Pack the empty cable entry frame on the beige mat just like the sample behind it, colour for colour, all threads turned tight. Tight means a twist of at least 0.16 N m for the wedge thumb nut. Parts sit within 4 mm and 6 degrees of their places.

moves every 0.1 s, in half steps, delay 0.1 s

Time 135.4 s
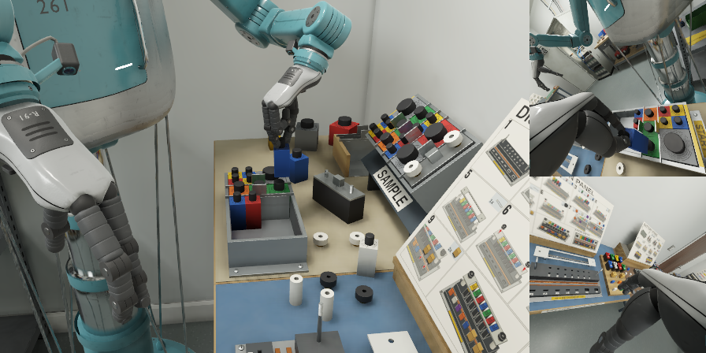C527 R464556327500600500577500436096t515488623i521606624m504606625e384545356 L505581447500600501567499574003t515467624i517443626m507455563e496542525

L486540475
L496534495500498500500
hold
hold
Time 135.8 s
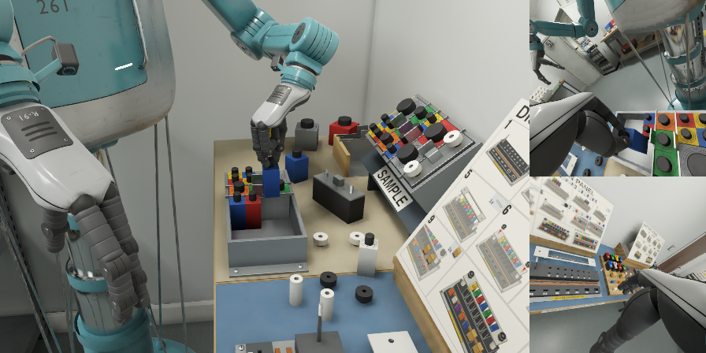C527 R464556327500600500577500436096t515488623i521606624m504606625e384545356 L502587442500600501563500577003t515467624i517443626m507455563e494545523

hold
hold
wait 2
L499506503498500501500
L500512504497500503500
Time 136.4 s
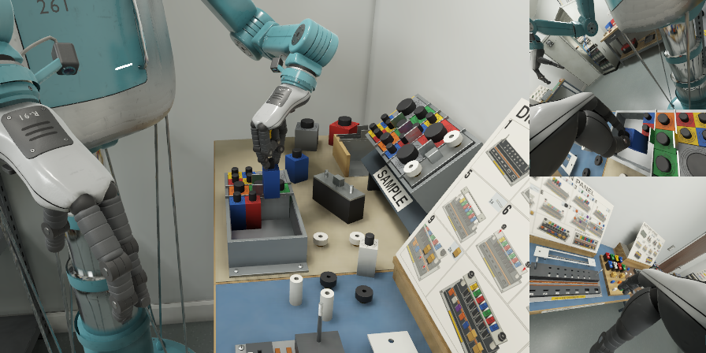C527 R464556327500600500577500436096t515488623i521606624m504606625e384545356 L502587442500600501563500578003t515467624i517443626m507455563e494545523

L500514504
L499514503
L496516501
L498518501
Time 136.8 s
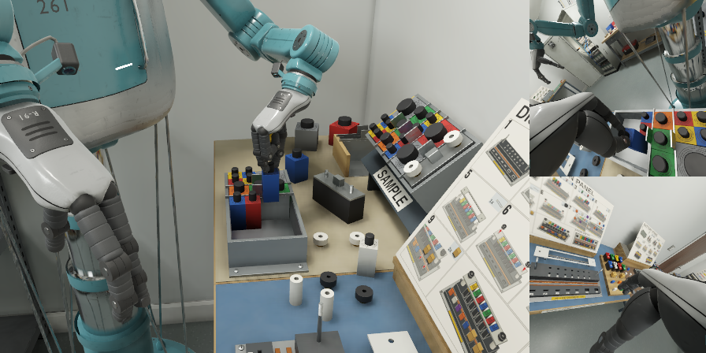C527 R464556327500600500577500436096t515488623i521606624m504606625e384545356 L502589443498600499563502578003t515467624i517443626m507455563e493545524

L500524500501502502500
L502530499
L500538500503500503500t503485495
L497542503
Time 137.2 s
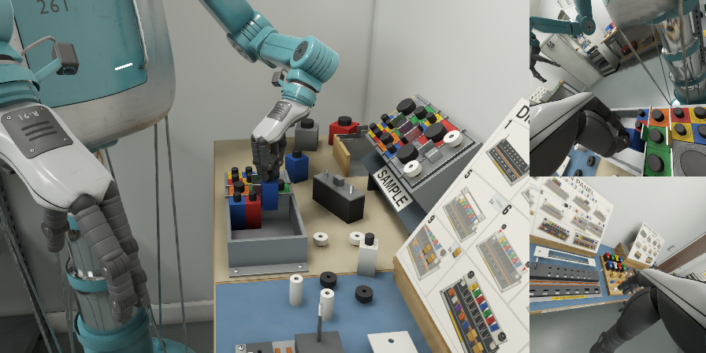C527 R464556327500600500577500436096t515488623i521606624m504606625e384545356 L502595443497600500564502577003t515467624i517443626m507455563e492547523

L497540503501500504500
L497532503501500502500
L499522503
L501514502
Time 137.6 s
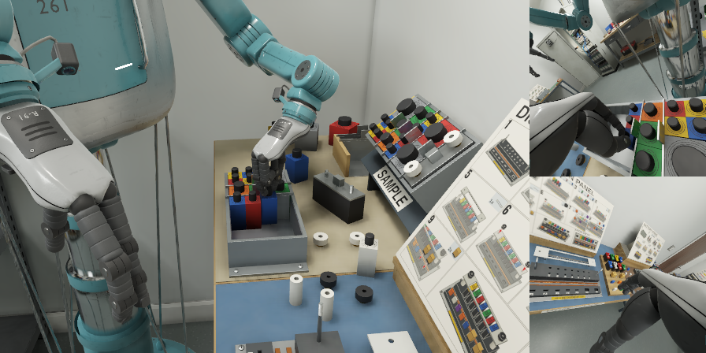C527 R464556327500600500577500436096t515488623i521606624m504606625e384545356 L501603443495600501564502577003t516467624i517443626m507455563e490549522

L500506500
hold
hold
Lt501492498i501508498
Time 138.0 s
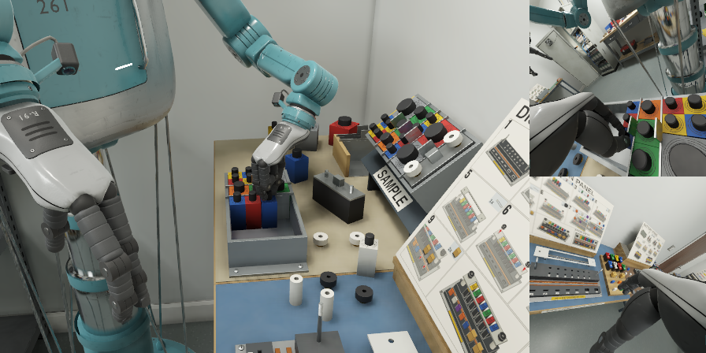C527 R464556327500600500577500436096t515488623i521606624m504606625e384545356 L501604443496600501564502577003t516467624i516442626m507455563e490549522

Lt499500500i500501500
Lt500501500i500499500
Lt500502500i500499500
Lt500502500i500498500
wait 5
L501484502
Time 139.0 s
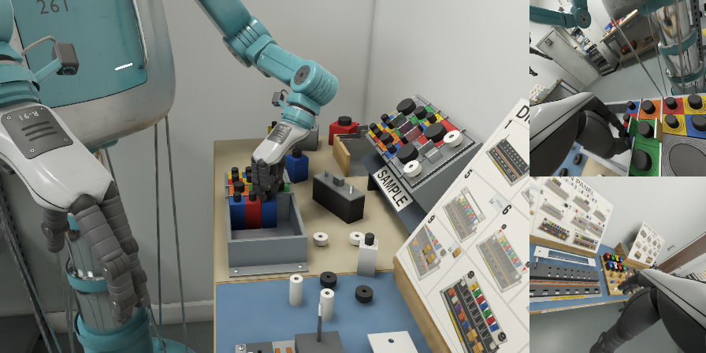C527 R464556327500600500577500436096t515488623i521606624m504606625e384545356 L501604443496600501563502577007t516470624i516439626m507455563e490549522

L500458506e504494511
L503448531i499497499m500502503
L502462568500498500500t500499500m500502504
L504480595m500501507
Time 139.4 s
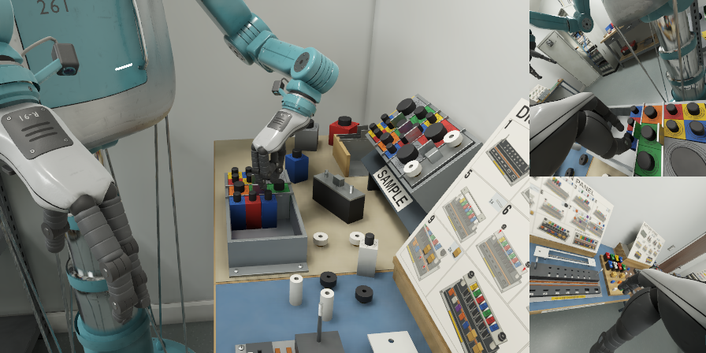C527 R464556327500600500577500436096t515488623i521606624m504606625e384545356 L502596448496600501563502577008t516470624i516438625m507456564e490545529

L504494606500498500500t499499500m500500505
L505500607499498498500t499500500
L504500606m500500502
L504500606500498500500m500500502e470440574
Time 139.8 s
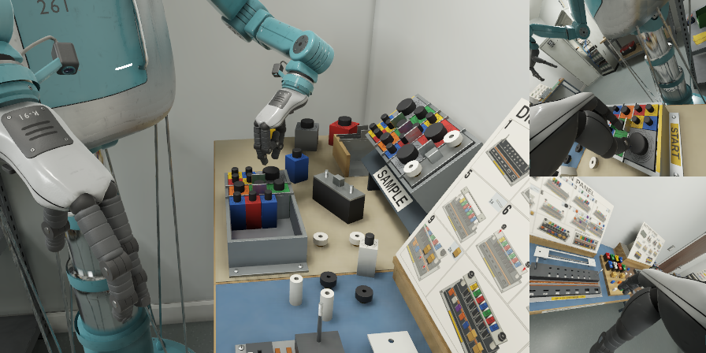C527 R464556327500600500577500436096t515488623i521606624m504606625e384545356 L502595470497600501562501578008t515469624i515436625m507457570e486533548

L505500607500498500500m500500502e465444565
L505502607501498497500m500500502e460450556
L505502607m499500502
L505500607502498499500
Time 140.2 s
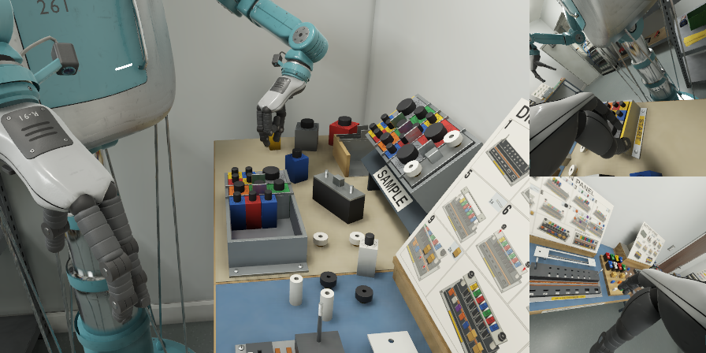C527 R464556327500600500577500436096t515488623i521606624m504606625e384545356 L503595489498600500561501579007t515469624i515436625m507457572e480525558

L505500607500498500500m500499502
L505502607499498498500m500499501
L505502607501498497500e441504514
L505500607e439526502
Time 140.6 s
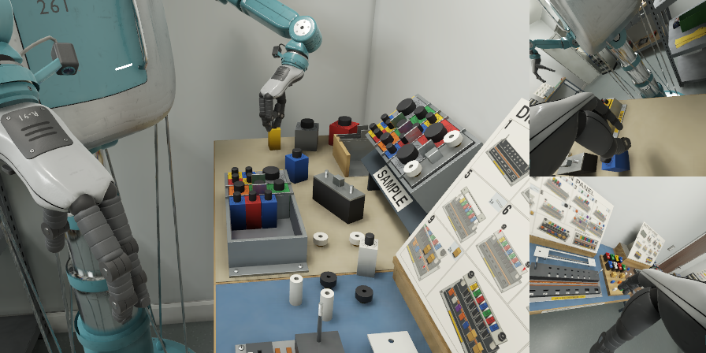C527 R464556327500600500577500436096t515488623i521606624m504606625e384545356 L505595515499600499560501580008t515469624i515436625m506457574e466519566

L503502608502498499500e447530495
L502508595502498499500e465524492
L502520572
L502522544
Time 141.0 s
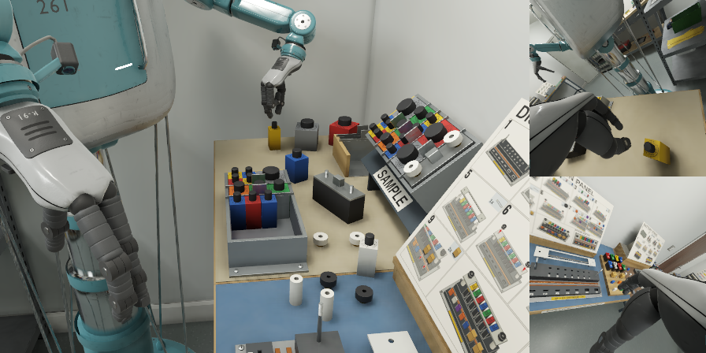C527 R464556327500600500577500436096t515488623i521606624m504606625e384545356 L505595534500600499559501581008t515469624i515436625m506457574e459523565

L501512519
hold
hold
hold
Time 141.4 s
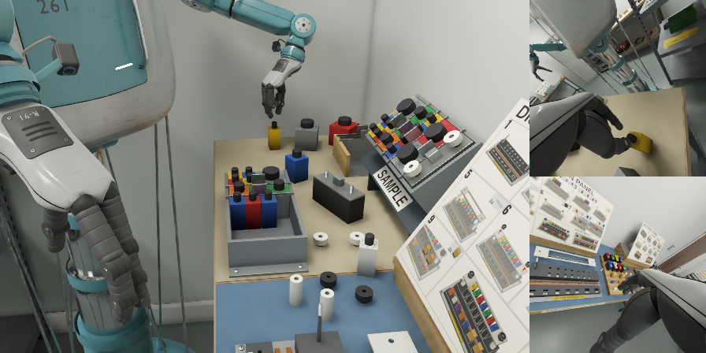C527 R464556327500600500577500436096t515488623i521606624m504606625e384545356 L506598540500600499559500581008t515469624i515436625m506457574e459524565

hold
Le493516492
Le485542478
Le479562463
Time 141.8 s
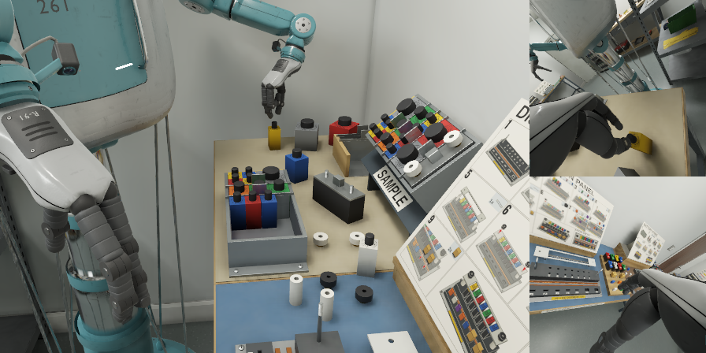C527 R464556327500600500577500436096t515488623i521606624m504606625e384545356 L506598540500600500559500581008t515469624i515436625m506457574e458525564

L500500500e483566455
Le490562450
Le494560446
Le499554447
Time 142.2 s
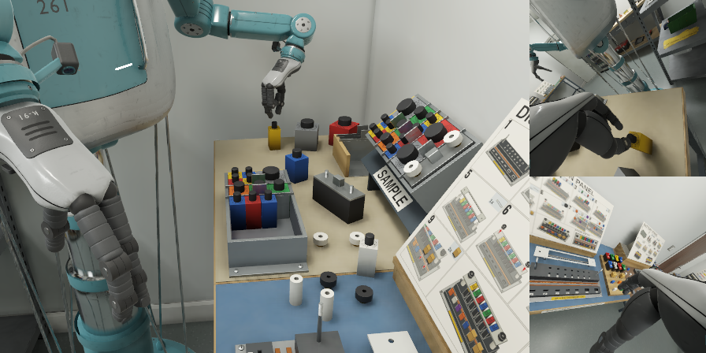C527 R464556327500600500577500436096t515488623i521606624m504606625e384545356 L506598540500600499559500581008t515469624i515436625m506457574e454541553

Le501536463
hold
hold
L502504499t500502500i500499500
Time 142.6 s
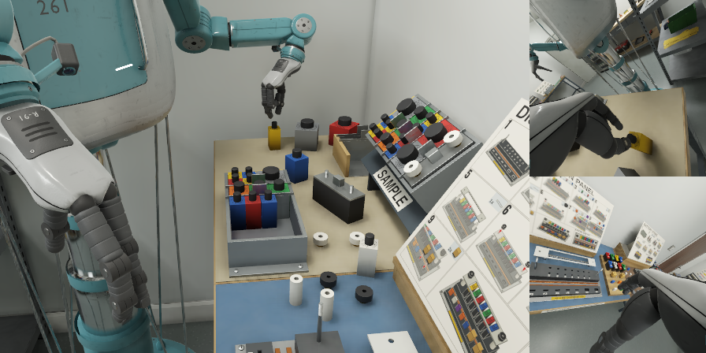C527 R464556327500600500577500436096t515488623i521606624m504606625e384545356 L506598540500600500559500581008t515469624i515436625m506457574e455546548

L502516499t500503500i500498500e500494506
L502528499500498500500e502488512
L500534500e502484516
L500530500e504484516
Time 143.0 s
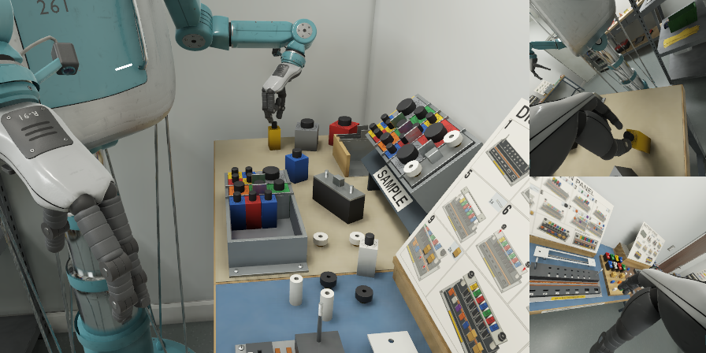C527 R464556327500600500577500436096t515488623i521606624m504606625e384545356 L506602540500600500558500581011t515472624i516435625m506456574e455545549

L498518501e502490510
hold
hold
hold
Lt500495500i500504500
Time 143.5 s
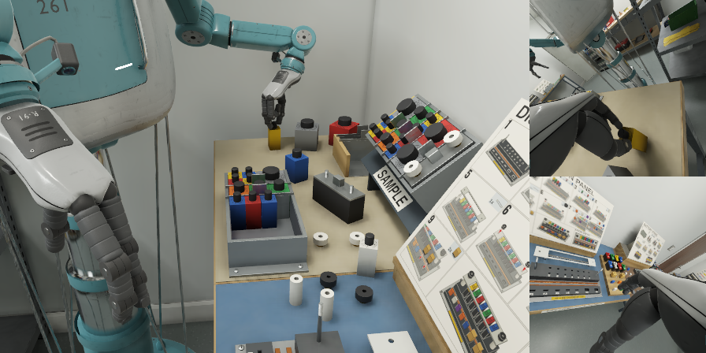C527 R464556327500600500577500436096t515488623i521606624m504606625e384545356 L506605540500600500558500582012t515472624i516435625m506456574e456543551

hold
Lt500495500
Lt500496500i500504500
Lt500496500i500504500
Lt500496500i500502500
Lt500497499i500503499
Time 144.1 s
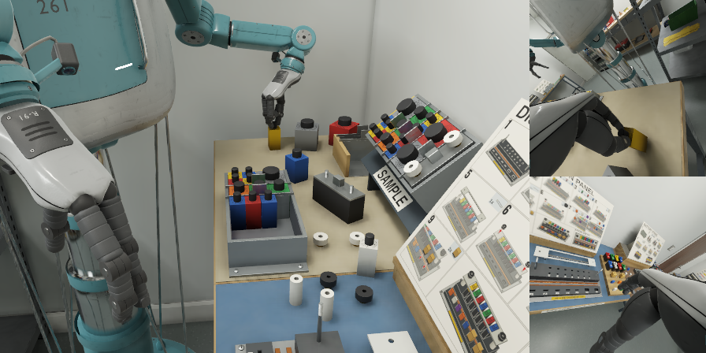C527 R464556327500600500577500436096t515488623i521606624m504606625e384545356 L506605540500600500558500582004t515466625i516439626m506456574e455543551

Lt501492497i502509497m500500497
Lt501486495i502515495
Lm500500497
L501484497t501485495i502515495m500500497e500490511
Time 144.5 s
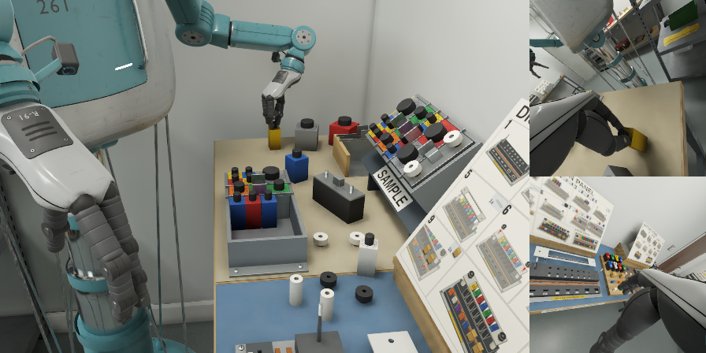C527 R464556327500600500577500436096t515488623i521606624m504606625e384545356 L506605540500600500558500582002t515465624i516441625m506456572e455543551

L501458497m500500497e496470529
L502430489m500500497e496450545
L501412474t502485495m500500497e499438552
L502414450e507438547
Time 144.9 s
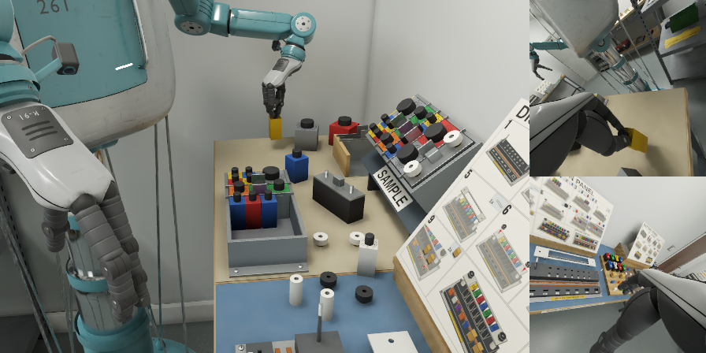C527 R464556327500600500577500436096t515488623i521606624m504606625e384545356 L506595538500600500558500582002t515465624i516441625m506456568e455537556

L502430426500502500500m500500497e516462524
L504452411e522492502
L504472400498502501500m500500497
L505488395
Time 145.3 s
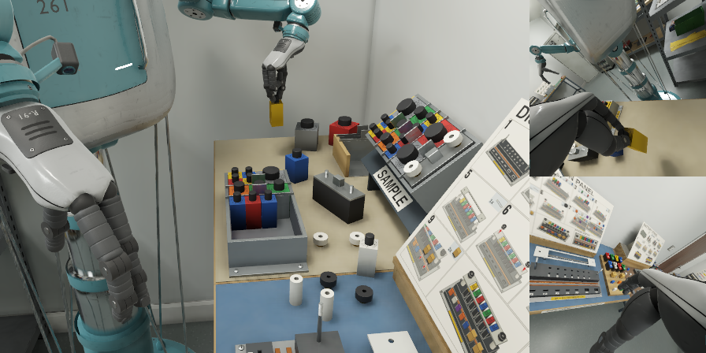C527 R464556327500600500577500436096t515488623i521606624m504606625e384545356 L507581519500600501559499581002t515465624i516441625m506456565e459530562

L504496393498502501500
L506500393m500499498
L506500393498502501500
L506500393
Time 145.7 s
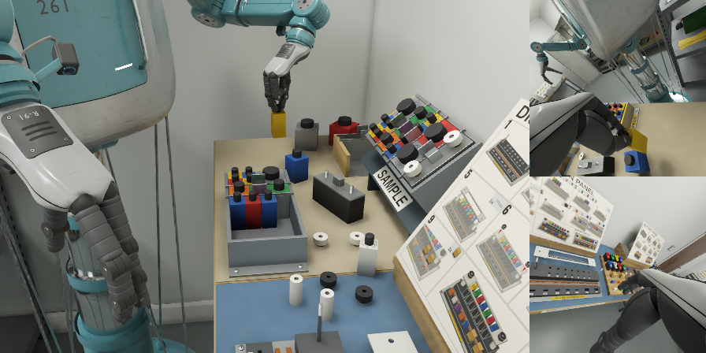C527 R464556327500600500577500436096t515488623i521606624m504606625e384545356 L507580497500600501560500580002t515465624i516441625m506455563e470534556

L506500393499502498500
L505500391499502498500
L507500390
L508500392498502501500e550536423
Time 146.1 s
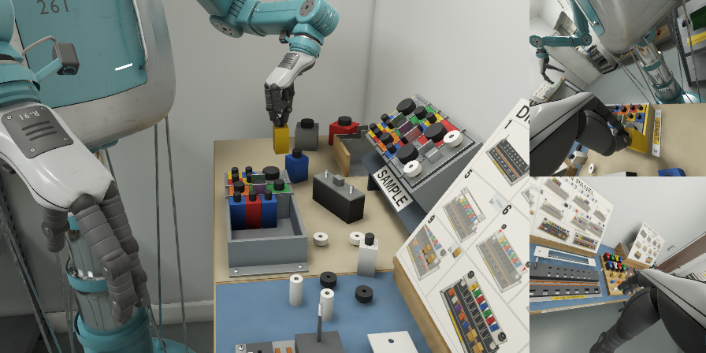C527 R464556327500600500577500436096t515488623i521606624m504606625e384545356 L508580477500600501561499579002t515465624i516441625m506455562e480537549

L508500392e542540415
L505502391497502499500e538536408
L503504392
L503514409
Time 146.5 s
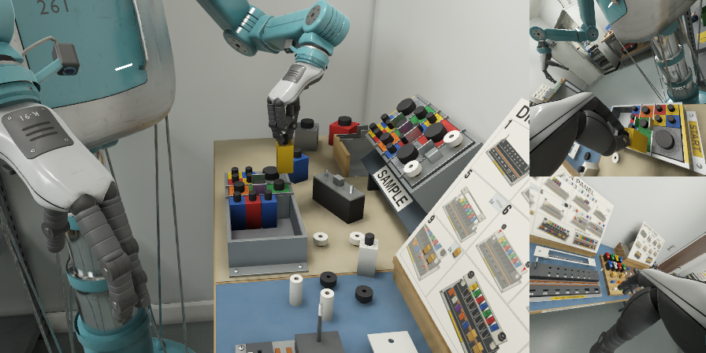C527 R464556327500600500577500436096t515488623i521606624m504606625e384545356 L509581454500600501562500578002t515465624i516441625m506455562e489544532

L503534441
L502536471
L501520491500502500500
hold
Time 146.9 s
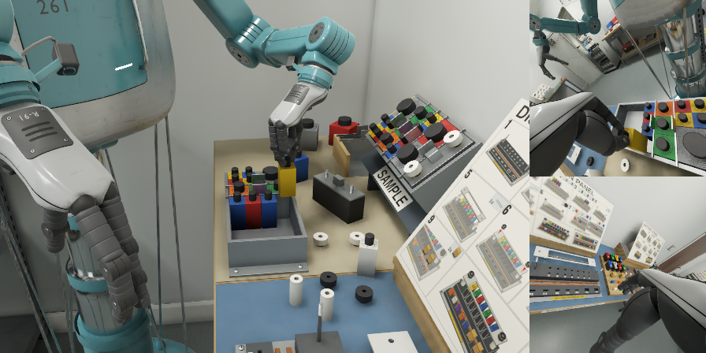C527 R464556327500600500577500436096t515488623i521606624m504606625e384545356 L510587443500600500563500578002t515465624i516441625m506455562e492548519

hold
L500500500
hold
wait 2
L499504503498502501500
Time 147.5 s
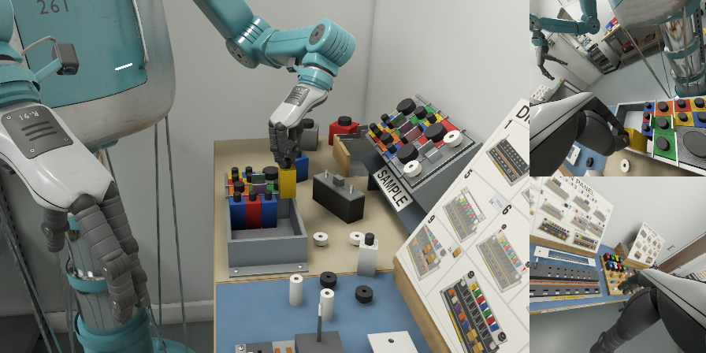C527 R464556327500600500577500436096t515488623i521606624m504606625e384545356 L510587443500600500563500578002t515465624i516441625m506455562e492549519

L498510507
L498514507499502503500
L497514503
L494514500
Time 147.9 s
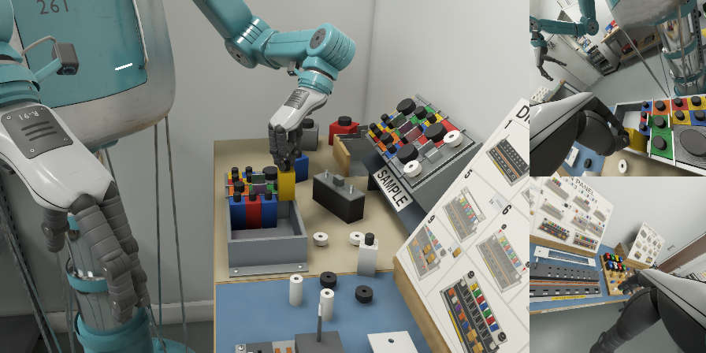C527 R464556327500600500577500436096t515488623i521606624m504606625e384545356 L509589444498600499564502577002t515465624i516441625m506455562e491549520

L494518500
L496524500
L499532498502500499500
L500538500504500500500
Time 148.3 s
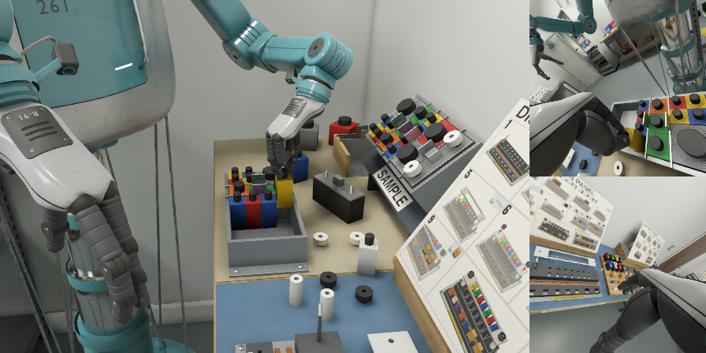C527 R464556327500600500577500436096t515488623i521606624m504606625e384545356 L509594444498600500564501577002t515465624i516441625m506455562e490550519

L501542502
L501538502502500499500
L501532502
L501522502
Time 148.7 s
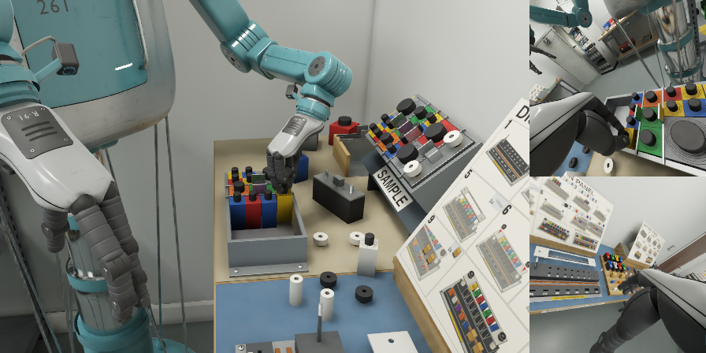C527 R464556327500600500577500436096t515488623i521606624m504606625e384545356 L509602444498600502564500577002t515465624i516441625m506455562e489551518

L500514500
L500506500
hold
hold
Lt501492498i501507498
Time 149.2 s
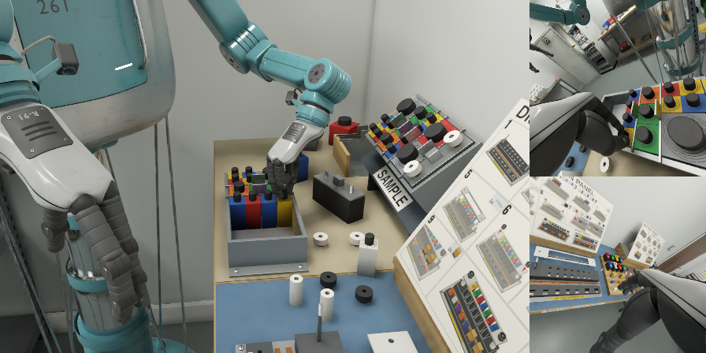C527 R464556327500600500577500436096t515488623i521606624m504606625e384545356 L509604444499600502564500577002t515465624i516441625m506455562e488551518

Lt500501500i500501500
Li500499500
Lt500502500i500498500
Lt500501500i500498500
Lt500501500
hold
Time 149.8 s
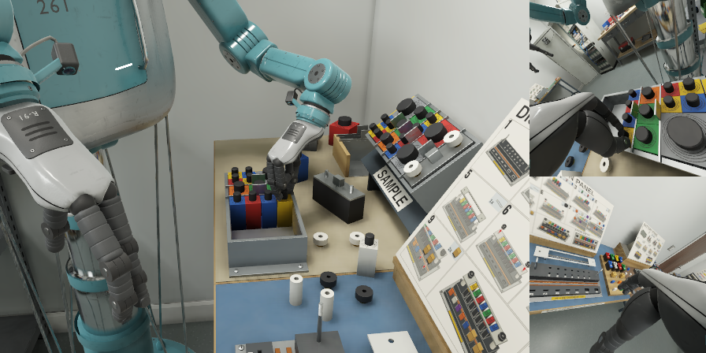C527 R464556327500600500577500436096t515488623i521606624m504606625e384545356 L509604444499600502564499577006t515468624i516438626m506455562e488551518

hold
L501484504
L508456510500498500500
L525448531500490500500i500499500m500500502
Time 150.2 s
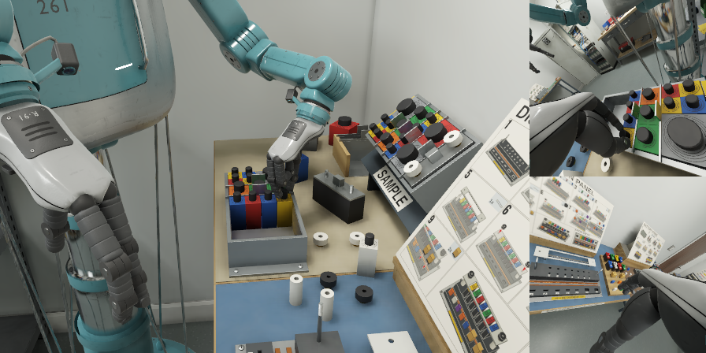C527 R464556327500600500577500436096t515488623i521606624m504606625e384545356 L509602445499600502564499577007t515469624i516438626m506455562e488551518

L546468564500480500500m500501504e500482549
L561490586500472500500t500501500
L568498594500470500500m500501507
L570500593499470498500m500500505
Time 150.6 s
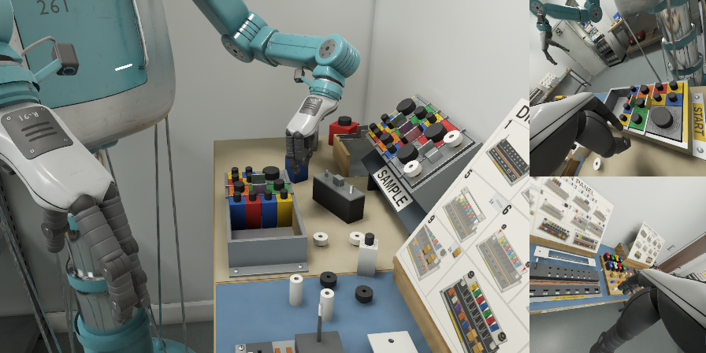C527 R464556327500600500577500436096t515488623i521606624m504606625e384545356 L521596461498600501549500587007t515469624i516437626m507456567e488546531

L569500591499472498500m500500503
L568502592499472498500m500500502
L568502592500472500500m500500502
L568500592502470499500
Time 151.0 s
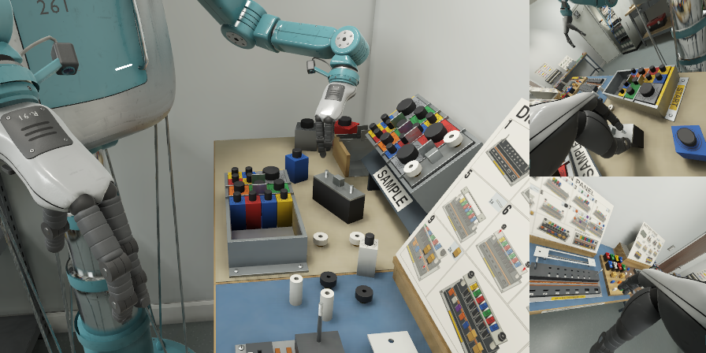C527 R464556327500600500577500436096t515488623i521606624m504606625e384545356 L534596478499600500533500595008t515469624i516437626m507456571e487542538

L569500591501470497500m500500502
L568500592501470497500m500500502
L569500591499472498500
L569500591499472498500m500500502
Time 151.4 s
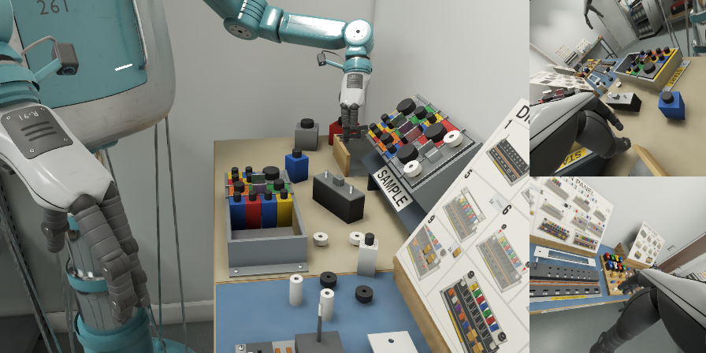C527 R464556327500600500577500436096t515488623i521606624m504606625e384545356 L548596498500600500511500599007t515469624i516437626m507456573e488537543

L566500588501472497500
L555500575502476499500
L541500555502482499500
L526500533502490499500
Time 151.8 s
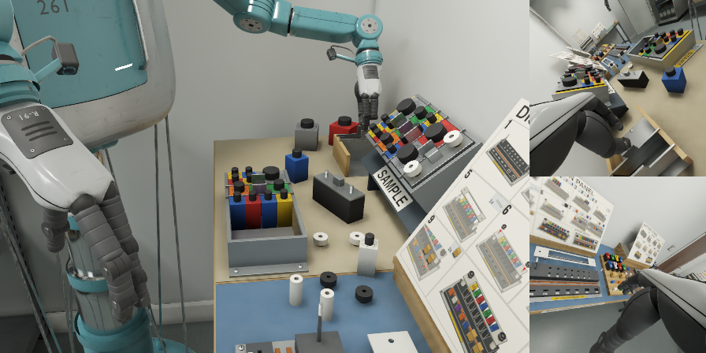C527 R464556327500600500577500436096t515488623i521606624m504606625e384545356 L561596515500600499493501600007t515469624i516437626m507456575e493533542

L511500513502496499500
hold
hold
hold
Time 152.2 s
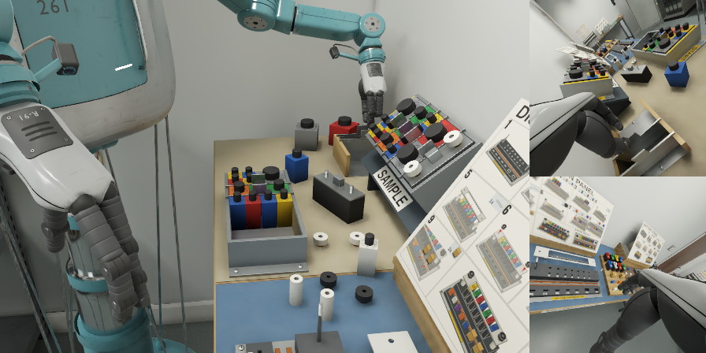C527 R464556327500600500577500436096t515488623i521606624m504606625e384545356 L563596518500600500490500599007t515469624i516437626m507456575e496532541

hold
L500516500t500498499i500503499
L498530501t501494498i501507498m500500498
L498536501t500499500i500502500m499500500
L500530500t500495499i500505499m500500499
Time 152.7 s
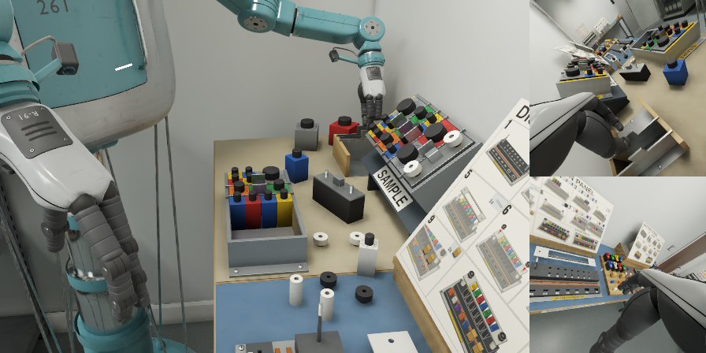C527 R464556327500600500577500436096t515488623i521606624m504606625e384545356 L563600518500600500490500599002t515466623i516441624m507456574e496533539

L500518500t501491498i501508497m500500497
Lt500501501i500498501m500500501
Lm500500501
Lt499507502i498492502
